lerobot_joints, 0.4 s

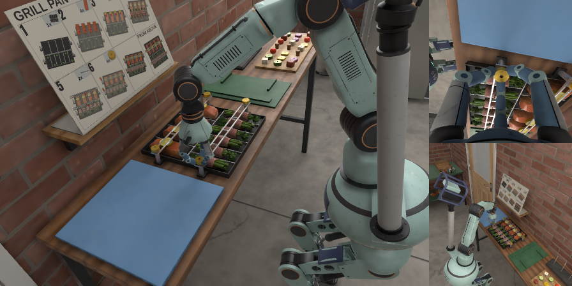R joints -24 10 103 -6 57 52, 406 179 68, 0 0 -100, 91 -42 0, 20, tips 0 -17 146, 17 10 146, -15 9 146. Torso joints 147. Base. Camera 48 810 692, 34 -71 -62, -93 -36 -10
{"j1.pos": -24.2, "j2.pos": 10.4, "j3.pos": 102.6, "j4.pos": -5.8, "j5.pos": 56.7, "j6.pos": 51.7, "grip.pos": 14, "thumb_x.pos": 0.0, "thumb_y.pos": -17.3, "thumb_z.pos": 145.9, "index_x.pos": 17.1, "index_y.pos": 10.1, "index_z.pos": 146.3, "middle_x.pos": -14.7, "middle_y.pos": 9.2, "middle_z.pos": 146.4, "t1.pos": 146.6, "forward.pos": 0.0, "left.pos": 0.0, "turn_left.pos": 0.0}

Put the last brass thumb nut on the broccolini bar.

{"j1.pos": -24.3, "j2.pos": 10.5, "j3.pos": 102.3, "j4.pos": -5.6, "j5.pos": 57.0, "j6.pos": 106.7, "grip.pos": 4, "thumb_x.pos": 1.0, "thumb_y.pos": -2.6, "thumb_z.pos": 138.9, "index_x.pos": -4.3, "index_y.pos": -0.7, "index_z.pos": 134.3, "middle_x.pos": 4.0, "middle_y.pos": -0.6, "middle_z.pos": 135.9, "t1.pos": 146.7, "forward.pos": 0.1, "left.pos": 0.1, "turn_left.pos": 0.0}
